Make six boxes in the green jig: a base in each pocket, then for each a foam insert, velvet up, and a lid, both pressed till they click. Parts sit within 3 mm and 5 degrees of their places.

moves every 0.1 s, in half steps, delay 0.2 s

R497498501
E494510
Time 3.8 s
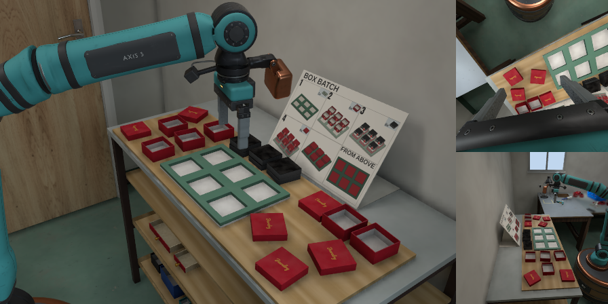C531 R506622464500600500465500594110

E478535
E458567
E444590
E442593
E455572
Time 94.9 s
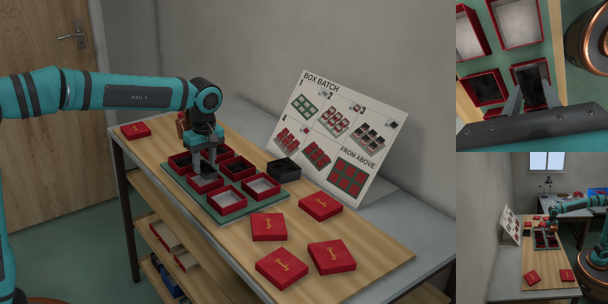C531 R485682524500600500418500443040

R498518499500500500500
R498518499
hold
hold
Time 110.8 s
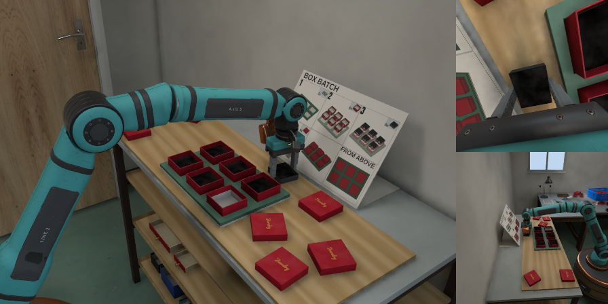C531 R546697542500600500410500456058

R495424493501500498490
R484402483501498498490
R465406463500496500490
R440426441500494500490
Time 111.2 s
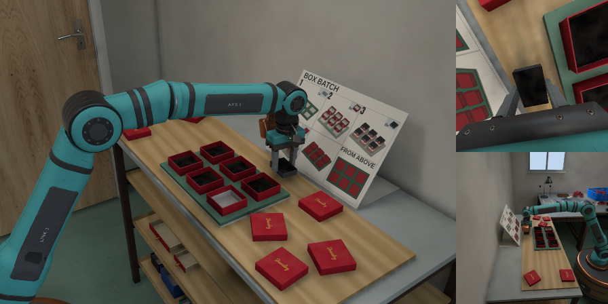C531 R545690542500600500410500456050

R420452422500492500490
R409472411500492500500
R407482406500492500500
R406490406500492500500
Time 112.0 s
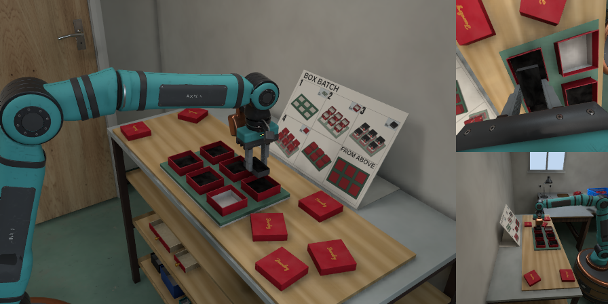C531 R521677518500600501414501449039

R412510415500492500500
R429516429
R450520453499494502500
R472522474
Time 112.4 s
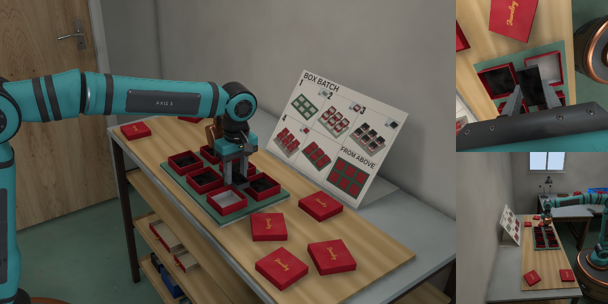C531 R507678503500600501416501445039

R488518489
R495510497498500499500
hold
hold
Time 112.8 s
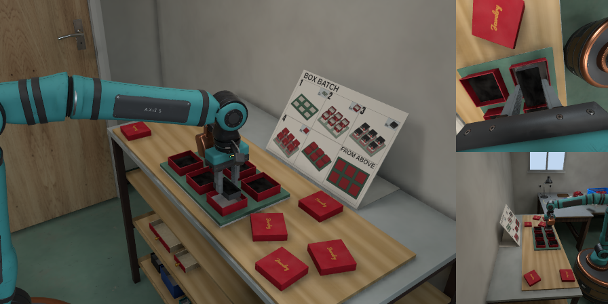C531 R502682499500600500418500443039

hold
hold
R500504500
R499510502502502501500
R499516502
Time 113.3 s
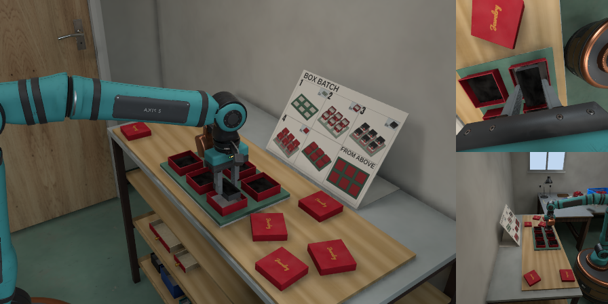C531 R502682499500600500418500443039

R497516501
R498516499
R498516499
hold
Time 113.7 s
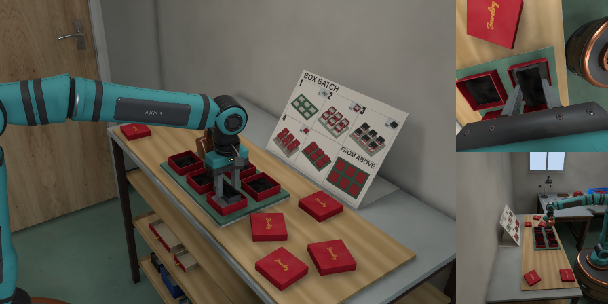C531 R502685499499600500417500444039

hold
hold
hold
R498498499500500500540
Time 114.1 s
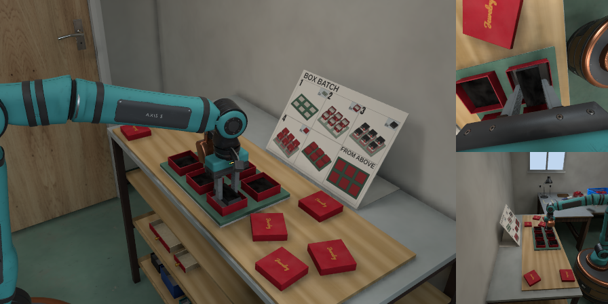C531 R502687499500600501417500444039

R498498499500500500540
R498498499500500500540
R498498499500500500520
hold
hold
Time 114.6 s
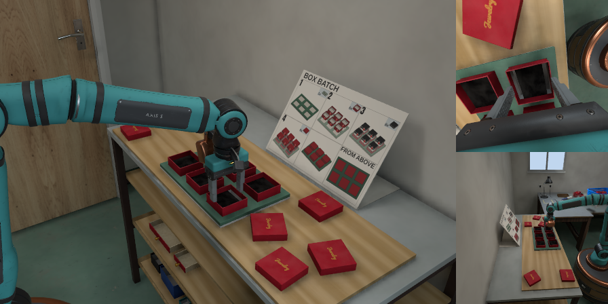C531 R502687499500600500417500444083

hold
hold
R498498499498500499460
hold
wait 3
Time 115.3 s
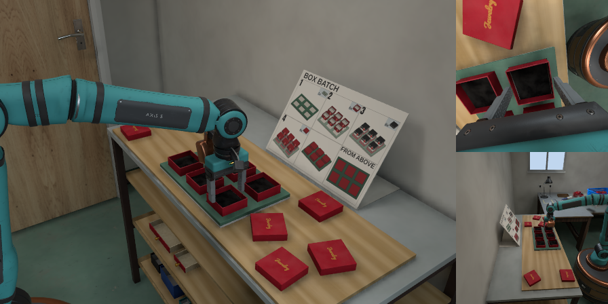C531 R502687499500600500417500444085

hold
hold
hold
R500506500
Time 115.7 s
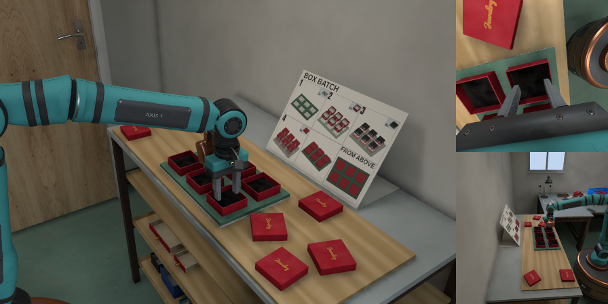C531 R502687499500600500417500444045

R500522500
R498534499
R498536499
R498528499501500498500
hold
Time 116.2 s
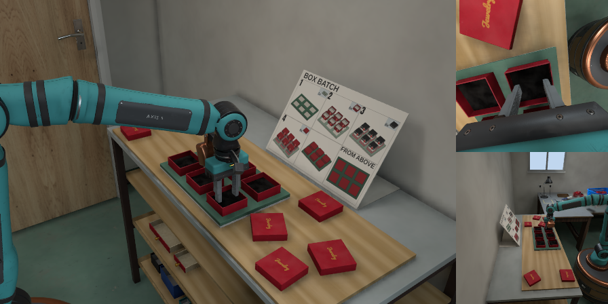C531 R502690499500600500417500444045

R498498499
R498472499
R498458499
R497458501
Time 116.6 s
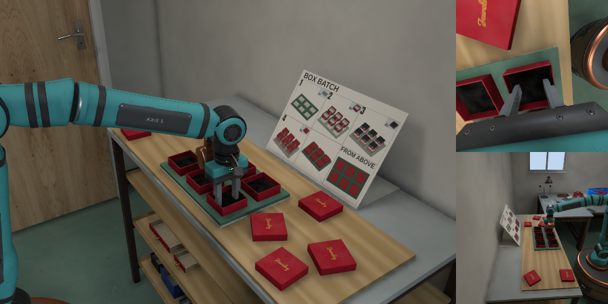C531 R502692499500600500417500444045

hold
hold
hold
hold
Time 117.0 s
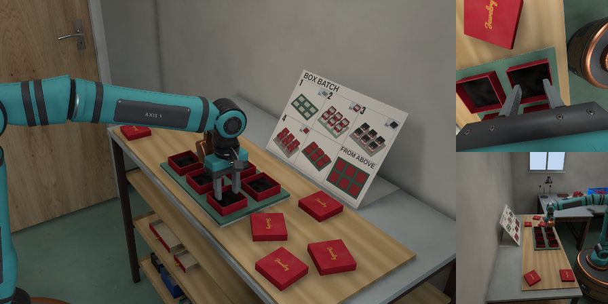C531 R502687499500600500417500444045

R509480480500500500540
R521464458500498500540
R539456425500496500540
R553462400500494500523
R561476382
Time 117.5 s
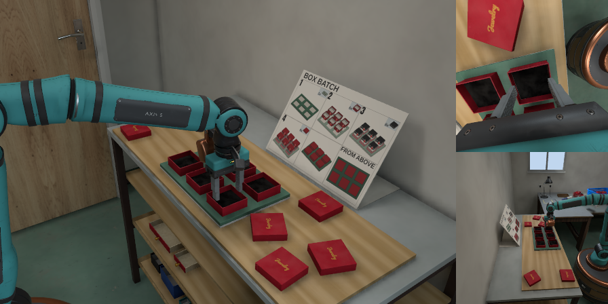C531 R503685497500600500417500444075

R565484375500494500500
R568490374
R567492373498494499500
R566496372498494499500
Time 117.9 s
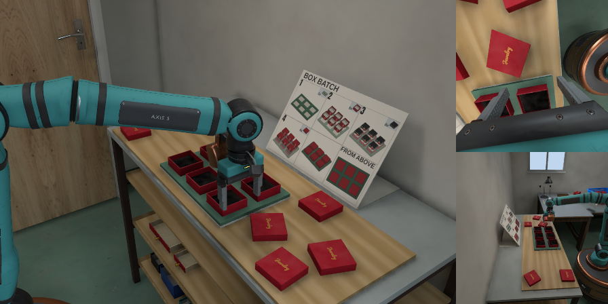C531 R512680480500600501419500442098

R567500373
R567506372498494499500
R565510376
R555516393497496500500
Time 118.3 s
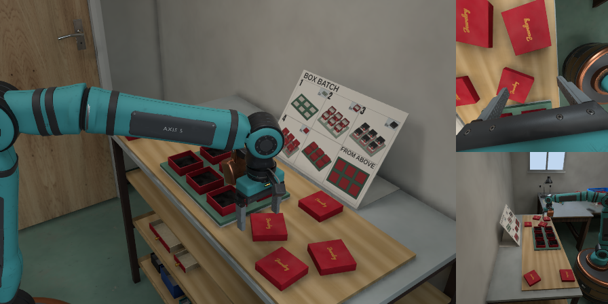C531 R523679460500600501421501439098

R543520417497496500500
R526522452
R513520477
R502512494
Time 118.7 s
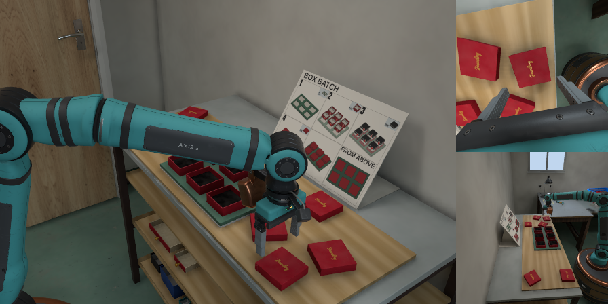C531 R533682442500600501422500437098

R498506499
hold
hold
hold
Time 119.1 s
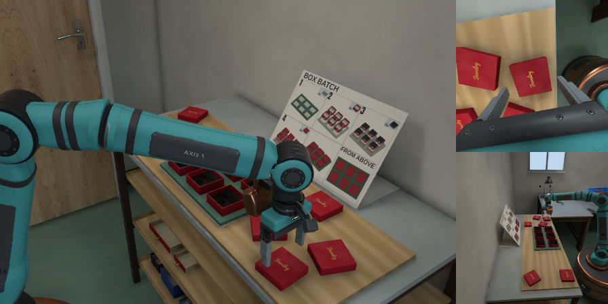C531 R535685439500600500423500436098

hold
hold
R497496503
R496496505
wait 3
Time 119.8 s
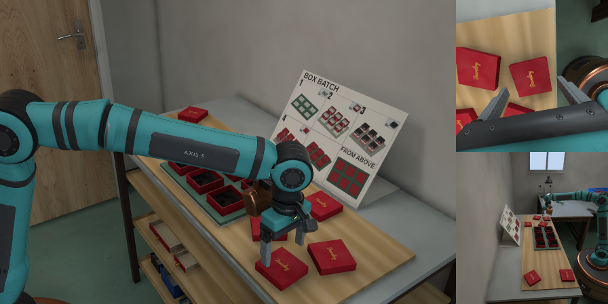C531 R535685439500600500423500436098

hold
R499516502
R499534502501500498500
R499552502
R497556500
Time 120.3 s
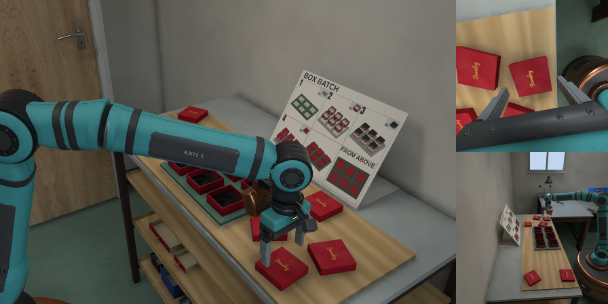C531 R535686439500600500423500436098

R497546500500500500500
R497534500
R499518502
hold
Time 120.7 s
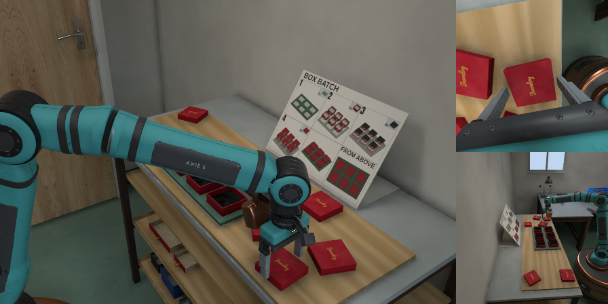C531 R535694439500600500423500436098

hold
hold
R497498500500500500488
hold
hold
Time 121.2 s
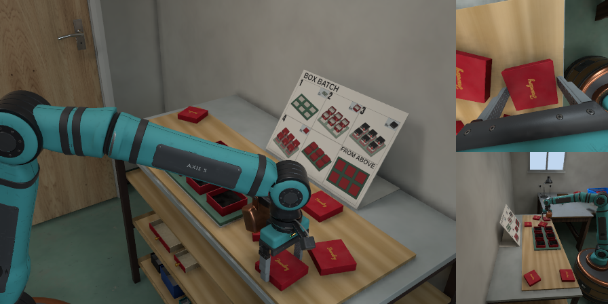C531 R535696439500600500423500436098

hold
R497492500
R497466500
R496434505
R488406518
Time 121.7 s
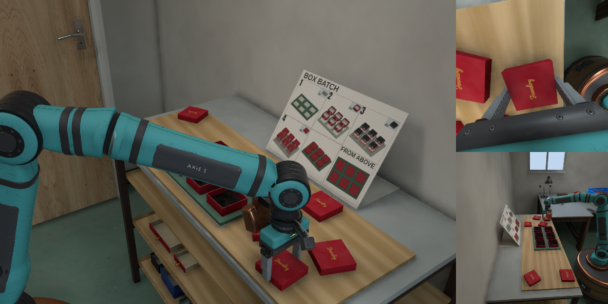C531 R535696439500600500423500436087

R478396539500502500500
R460412571500504500500
R446436598500506500500
R434460616
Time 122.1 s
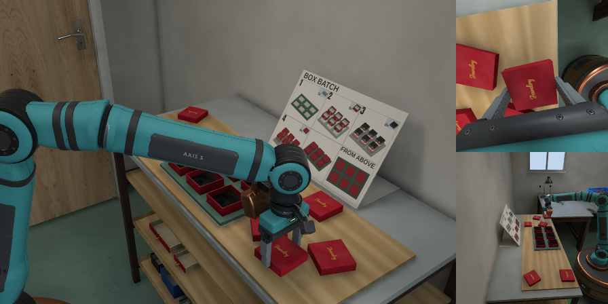C531 R534685441500600500423500437087

R430474623500506500500
R430484625
R429488627500506500500
R428494628
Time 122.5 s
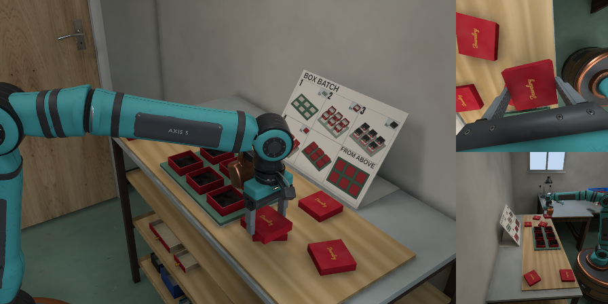C531 R525676458500600500421500439087

R427496628503506500500
R428502628503506500500
R431506623
R441514608502504501500
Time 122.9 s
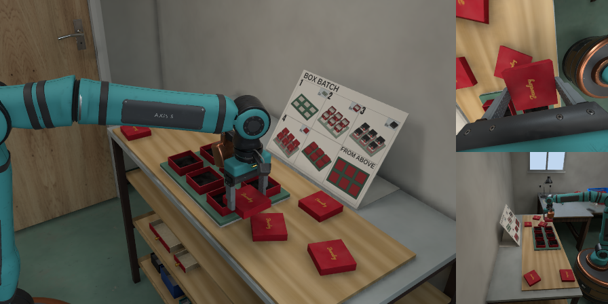C531 R514675478500600499419500441087

R454522583
R472522551502502501500
R486522524
R493514507
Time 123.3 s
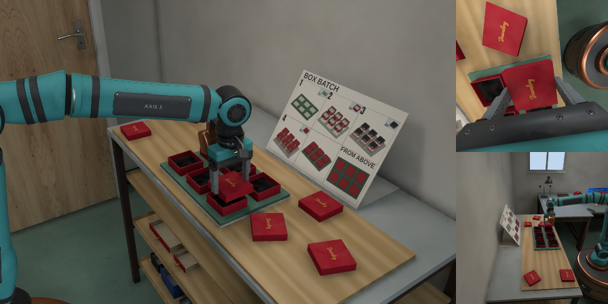C531 R504677496500600500418500443087

hold
hold
hold
hold
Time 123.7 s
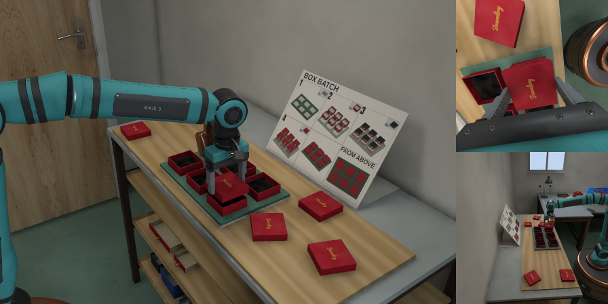C531 R502680499500600500417500444087

hold
R499498497
hold
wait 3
R498512499
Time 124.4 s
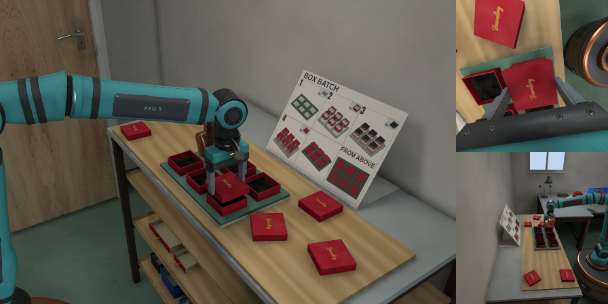C531 R502680499500600500417500444087

R498526499
R498532499
R498528499
R498524499
R498524499
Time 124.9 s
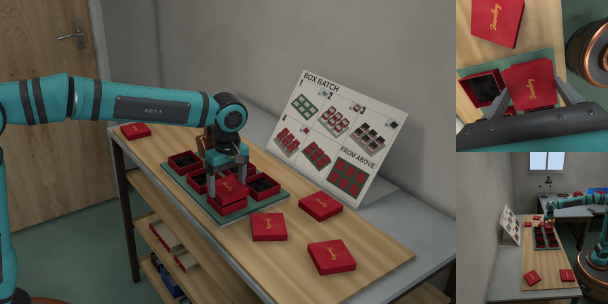C531 R502684499500600500417500444087

R498526499
R498524499
hold
hold
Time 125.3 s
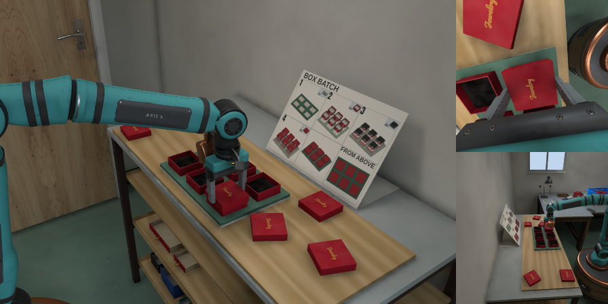C531 R502688499500600500417500444088

hold
R498502499500500500507
hold
hold
